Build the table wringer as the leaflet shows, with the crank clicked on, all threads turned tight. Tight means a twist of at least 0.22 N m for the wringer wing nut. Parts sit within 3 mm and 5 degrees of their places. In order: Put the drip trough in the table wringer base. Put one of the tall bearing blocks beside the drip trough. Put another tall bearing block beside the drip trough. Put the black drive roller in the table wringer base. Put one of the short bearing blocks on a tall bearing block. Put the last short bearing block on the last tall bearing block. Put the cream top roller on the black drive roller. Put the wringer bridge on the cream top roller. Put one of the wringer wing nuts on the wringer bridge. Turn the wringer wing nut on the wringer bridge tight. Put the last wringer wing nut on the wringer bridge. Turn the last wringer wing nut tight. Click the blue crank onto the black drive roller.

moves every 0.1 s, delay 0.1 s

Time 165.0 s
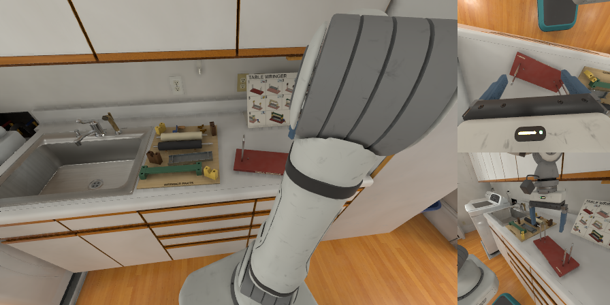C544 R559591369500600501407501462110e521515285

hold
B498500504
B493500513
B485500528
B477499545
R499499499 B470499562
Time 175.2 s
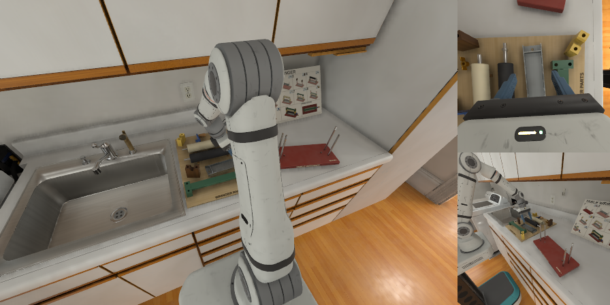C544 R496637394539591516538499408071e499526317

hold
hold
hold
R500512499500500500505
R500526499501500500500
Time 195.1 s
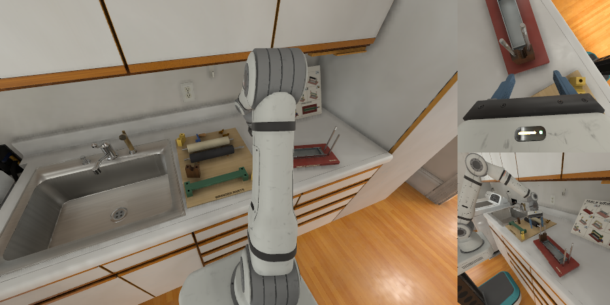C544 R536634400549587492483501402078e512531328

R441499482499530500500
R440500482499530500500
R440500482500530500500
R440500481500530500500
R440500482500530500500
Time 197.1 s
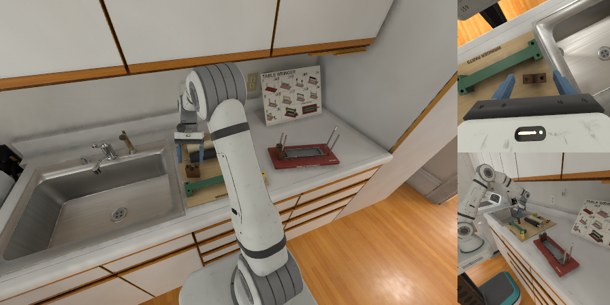C544 R453638376499587451400500502078e488539333

R500529500
R500521500500500501460
R500512500500500501460
R501505499500500500460
R501501500501501500460
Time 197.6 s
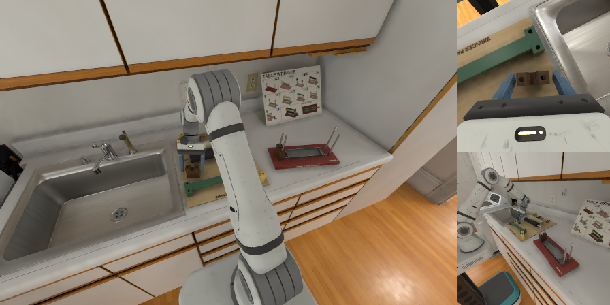C544 R453651376498587451400499502071e486544337

R500500500501500500460
R500500500500500500490
R500500500500500500490
R500500500500500500490
hold
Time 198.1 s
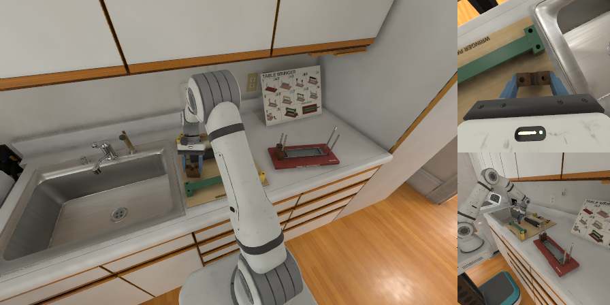C544 R454651376498588452400499503057e486543337

hold
hold
R505491500500498500500
R513482500500496500500
R529477499500491500500
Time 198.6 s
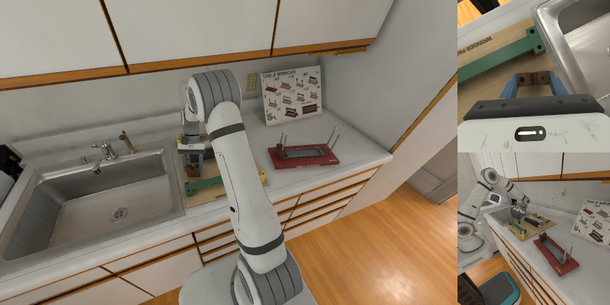C544 R455649376499588452400500500057e486543337

R544479498500486500500
R553479498499482500500
R557479497499480500500
R559479498500480499500
R559479499500480499500
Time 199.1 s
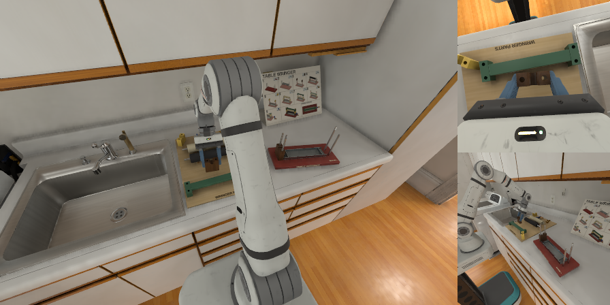C544 R478639375512588453404499474057e495535331

R559479501499480499500
R559480503499480500500
R560481505500480500500
R560482506500480499500
R560483507500481499500
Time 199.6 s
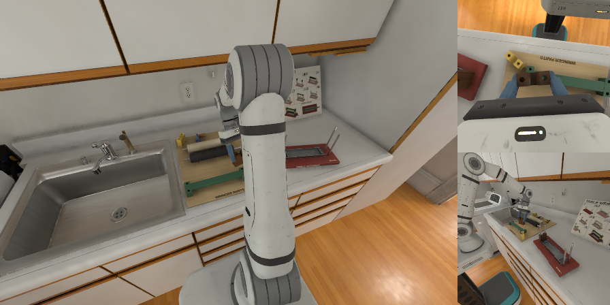C544 R509629376527588460418499443057e506528323

R559484509500481499500
R559484511500481499500
R559485512500481499500
R559485514500481499500
R559486515500482500500
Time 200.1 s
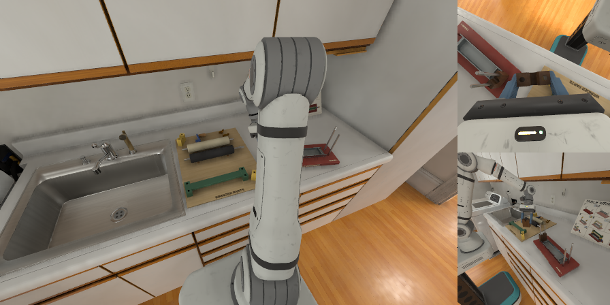C544 R539621381539587471441500419057e515525318

R559487517500482500500
R558488519500482499500
R558489520500482499500
R557489521500483499500
R557490523500483500500
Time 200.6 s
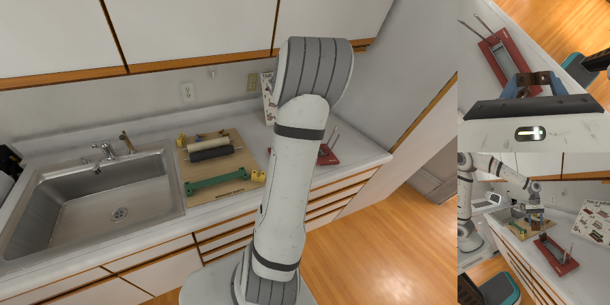C544 R568614390547587484468499405057e523525317

R557492524501483500500
R556492526501484499500
R555492527501484499500
R553492530500485499500
R550493530500485500500
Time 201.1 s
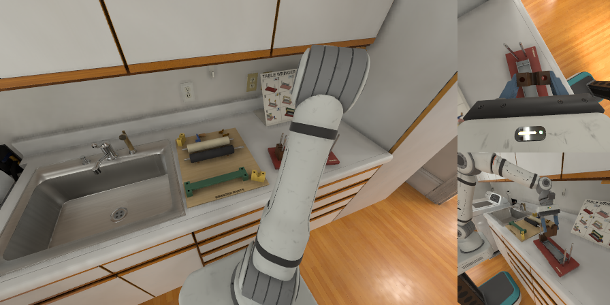C544 R596610403550587498496500400057e534529321

R540495526501488500500
R528496519501491499500
R514497510501495499500
R505499504
hold
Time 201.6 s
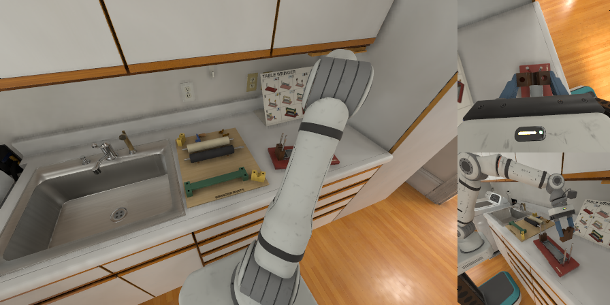C544 R611608412550586506512500401057e542535328

hold
R507500501
R514500501
R518501500
R516501500501500500500
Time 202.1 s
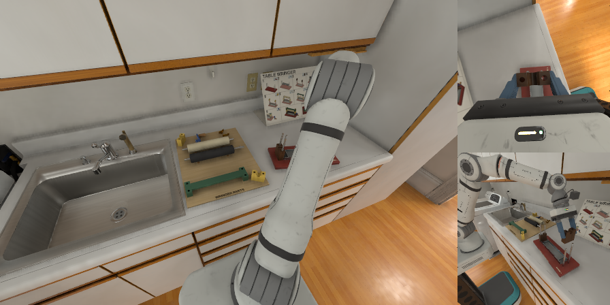C544 R615608413550587506512500401057e544536328

R510504500
R505508500
R501510500
R500510500
hold
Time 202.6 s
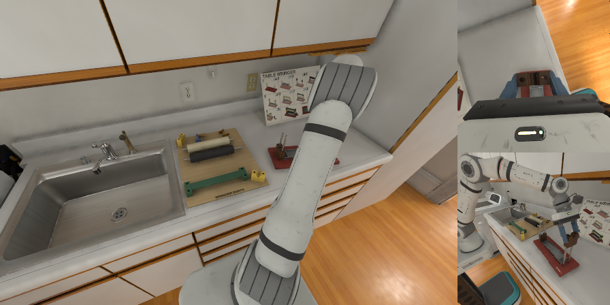C544 R618611413550586507512501401057e546537330

R500503501
hold
hold
R500511500
R500525500
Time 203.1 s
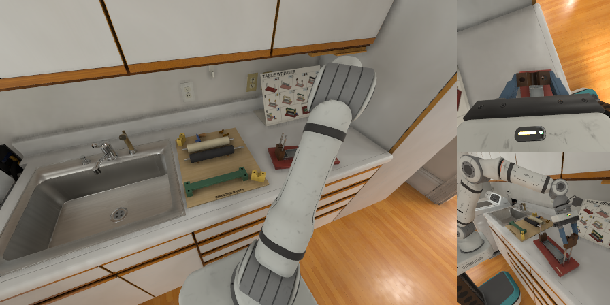C544 R618613413550586507512501401057e546538330

R500539500
R500554501
R501554502
R499548501
R499542501
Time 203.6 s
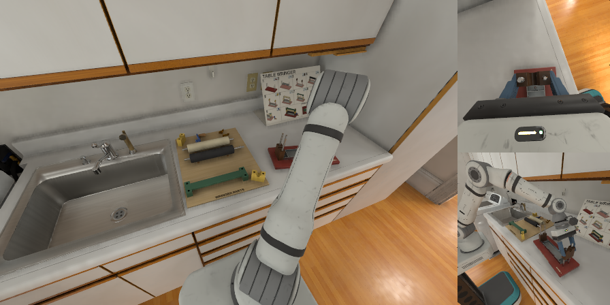C544 R619634413550586507511501401057e549543335

R500533501
R499522501
R500515501
R500508501
R500503501
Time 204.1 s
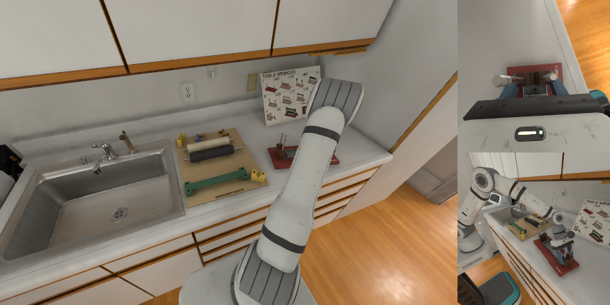C544 R618648413550586506511501401057e551548340

hold
hold
R500500501500500500518
hold
hold
hold
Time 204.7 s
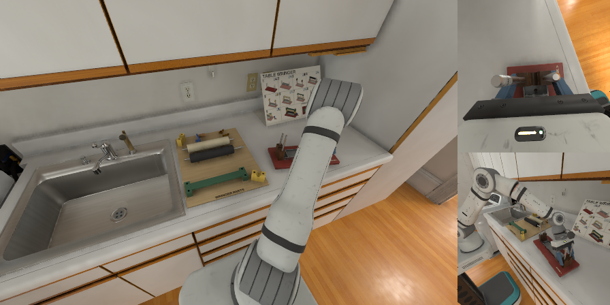C544 R618648413550586506511501401072e552549340

hold
hold
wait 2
R493487499
R485474499500500500484
R474462500
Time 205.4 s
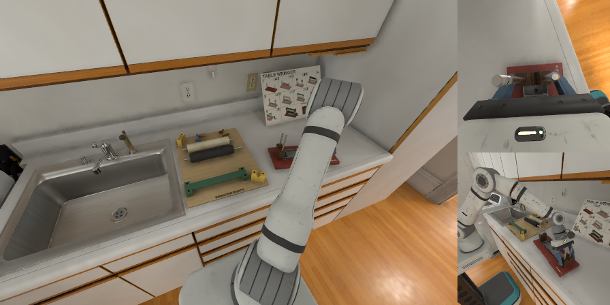C544 R618647413550586506511501401075e551548339

R465460501
R457463504500499500500
R451469505
R448475507
R446479508500499500500
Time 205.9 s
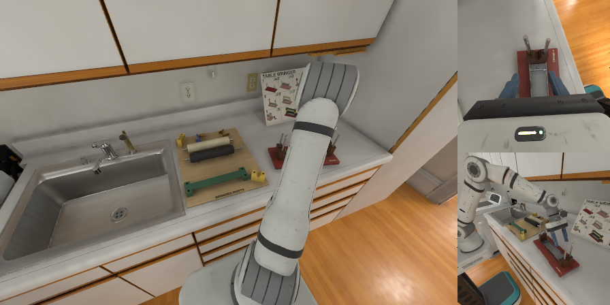C544 R599628414550586507513501401059e539537332

R445481508
R445482508500499500500
R444486506499499500500
R443489504499498499500
R442493501500497499500
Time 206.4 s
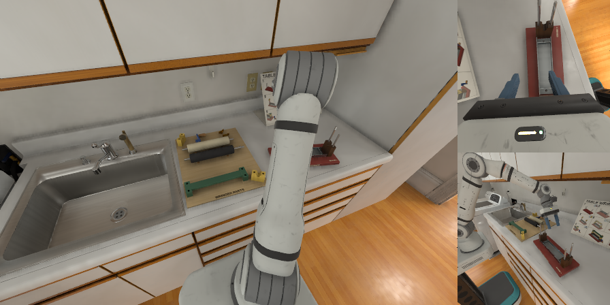C544 R571619418550586508514501401059e526532329

R442497499500497499500
R443503496500496499500
R443507494500496499500
R444511490500495499500
R446516488500495499500
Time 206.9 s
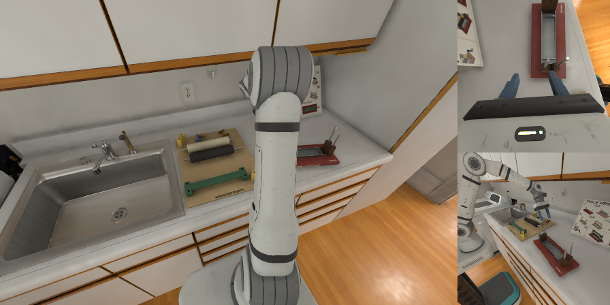C544 R541619417552585511520500402059e514529326

R448520487500494499500
R448522487500495498500
R447521488500496499500
R446519492500497499500
R445516496500498500500
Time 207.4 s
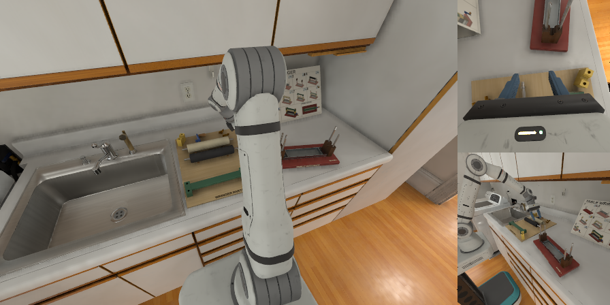C544 R514628410553583516529500404059e502530325

R444515498
R444515499500499500500
R447514500
R457510500
R469507500
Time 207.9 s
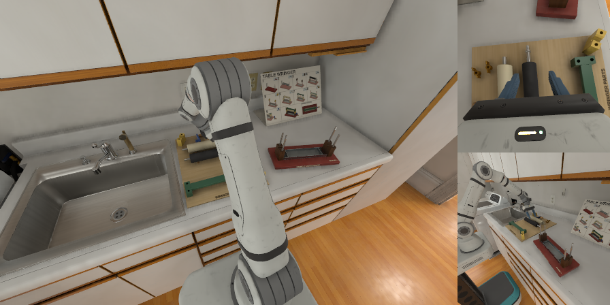C544 R486636409554583517531500405059e488536329

R484504500
hold
hold
hold
hold
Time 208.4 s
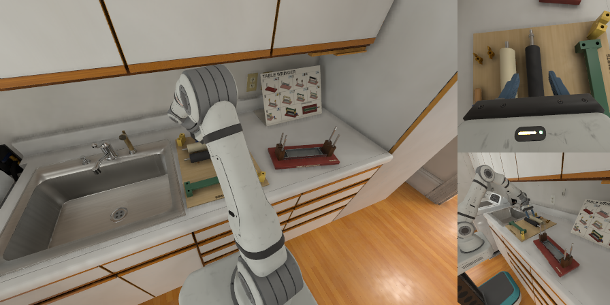C544 R477638409553583517531500405059e484539331

R501511500500499501505
R502524500
R502534500
R500535501
R500530500
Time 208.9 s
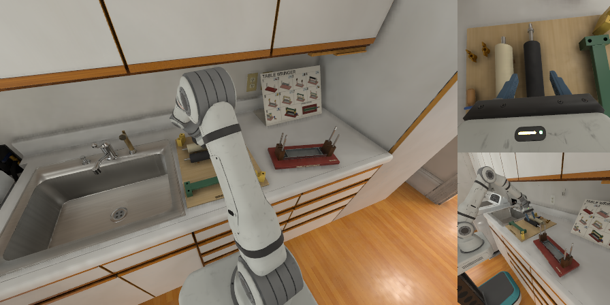C544 R478646409553583518532500405064e483542333

R500523499500500501460
R500513499500500501460
R501506500500500500460
R500501500500500500460
R500499500500500500460
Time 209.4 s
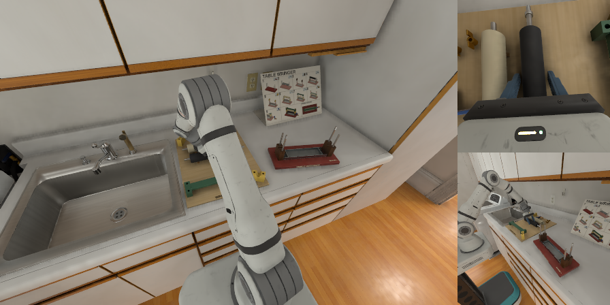C544 R478657409552584517532500405051e481546337

R500499500500500500460
R500499500500500500490
R500499500500500500490
R500499500500500500490
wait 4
R500498500
hold
hold
R502484500
R507470500
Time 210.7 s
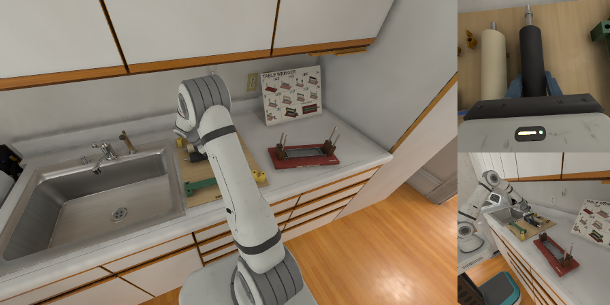C544 R478656409552583517532500405043e481546337

R519460501500501500500
R531459502500502500500
R541461504500503500500
R546463504500503500500
R549464503500503500500
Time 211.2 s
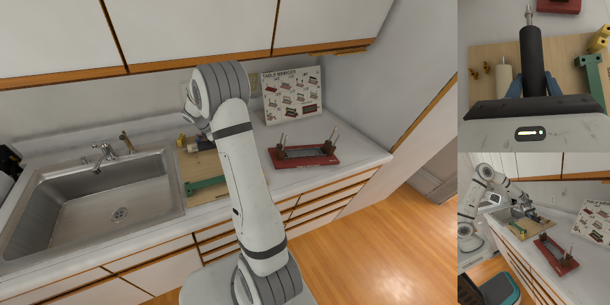C544 R492638410553584516529500404043e490537331

R549464503500503500500
R549465503500503499500
R549466503500503499500
R551469503501503500500
R553471502501504500500
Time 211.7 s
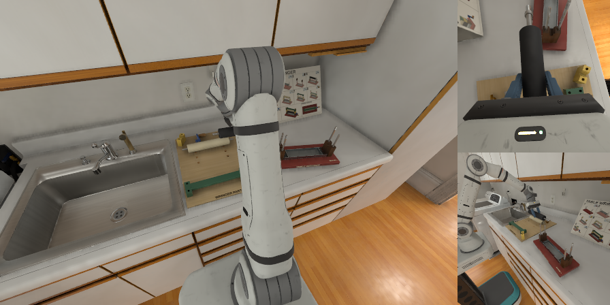C544 R517621412554583513524500403043e503530325

R554474501
R554476500500503499500
R555479499500503499500
R557482499500503500500
R558485498500503500500
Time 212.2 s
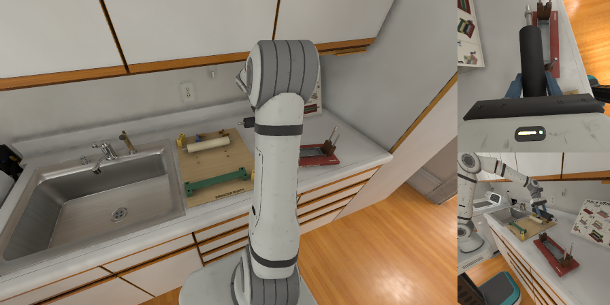C544 R545609413555583510519500402043e514526320

R558488497500503500500
R558491496500503499500
R557495496500503499500
R555502496
R550512496500502500500
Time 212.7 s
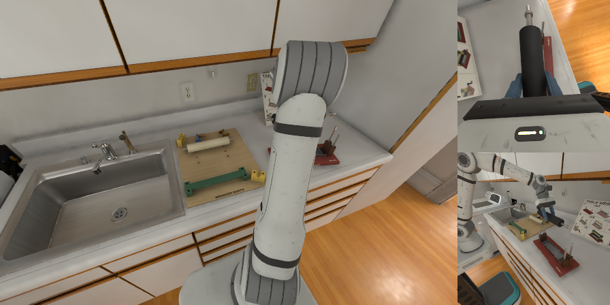C544 R575606411555583507514500401043e524527320

R540526496500502500500
R528538498
R515549499
R505552498
R500545498
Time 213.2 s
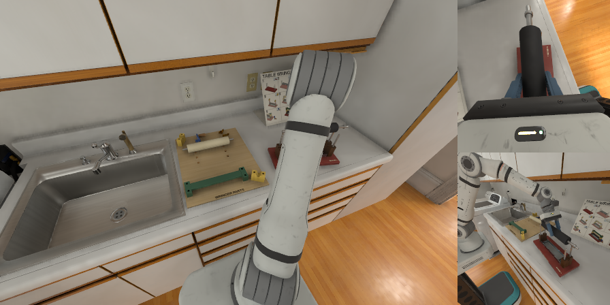C544 R592623410556583506512500401043e533532326

R498532499
R498515500
R498504499
R499498500
hold
hold
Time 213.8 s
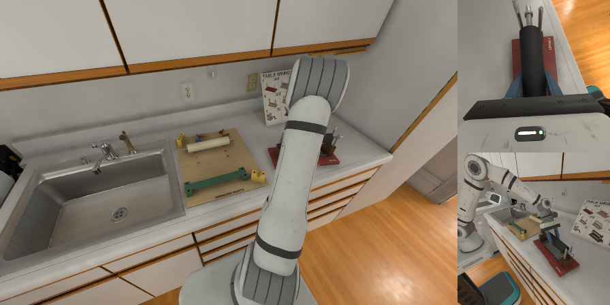C544 R592635410556583506512500401043e535536332

R499502499501501503500
R498505498501501505500
R499508498
R500508499500500502500
R501507499
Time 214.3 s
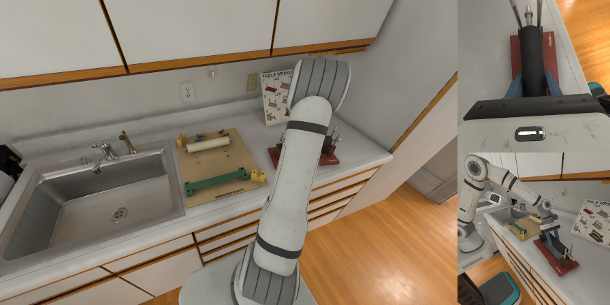C544 R591638409552585507511501401043e536536332

R502504500500500500500
R501507500500500498500
R499510500500500497500
R498513499500500497500
R498511499501500498500
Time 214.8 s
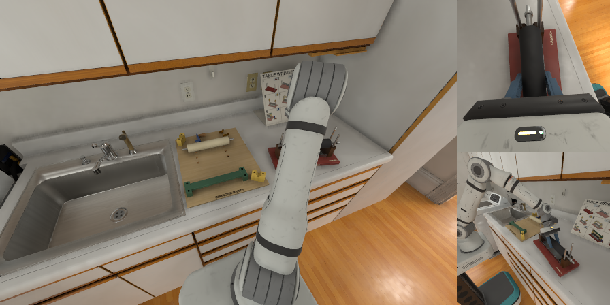C544 R592643410554584507511501401043e536538334

R499507499
hold
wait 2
R500499499500500500518
hold
hold
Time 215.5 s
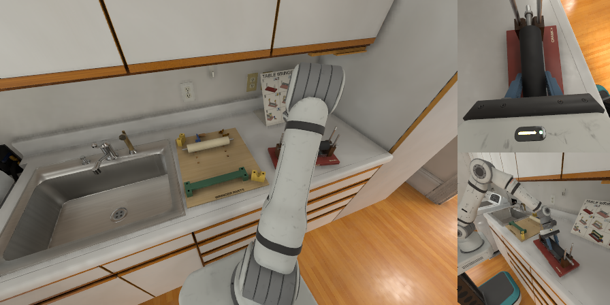C544 R592646410555583507511501401043e537539336

hold
R500500500
R500500500
hold
hold
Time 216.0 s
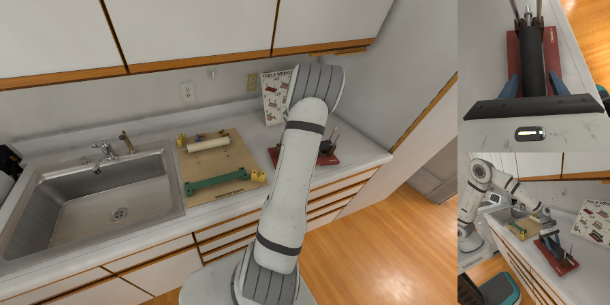C544 R592646410555583507511501401061e536539336

hold
hold
R500500500
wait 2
R497487499
R492473499
R485459498500502500500
R479453496500505500500
R472452494500510500500
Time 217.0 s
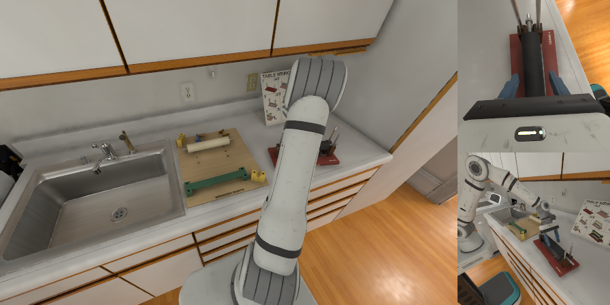C544 R589637409555583507510501401061e534535332

R465457491499514500516
R456466489499520500500
R450476488500524500500
R446487487500528500500
R443496485500531501500
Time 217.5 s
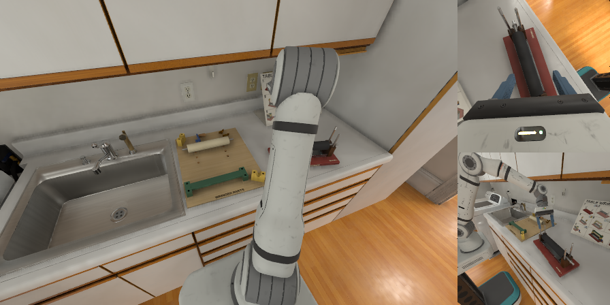C544 R569617404554583492482502402077e524530326

R442504485500533501500
R442508485499533500500
R441510486499533500500
R441511487500534501500
R440512488501535501500
